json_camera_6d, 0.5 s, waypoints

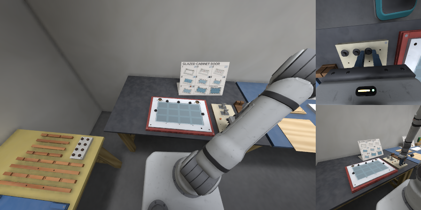R 516 168 752, -1 64 77, -100 -8 5, 23. Base. Camera 738, 0 -63 -78
{"arm": {"position": [0.516, 0.168, 0.752], "rotation": [-0.092, 0.766, -0.636, -0.996, -0.075, 0.054], "gripper": 0.023}, "base": [0.000, 0.000, 0.000]}

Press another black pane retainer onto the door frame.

{"arm": {"position": [0.516, 0.174, 0.760], "rotation": [-0.093, 0.767, -0.635, -0.996, -0.074, 0.056], "gripper": 0.021}, "base": [0.000, 0.000, 0.000]}
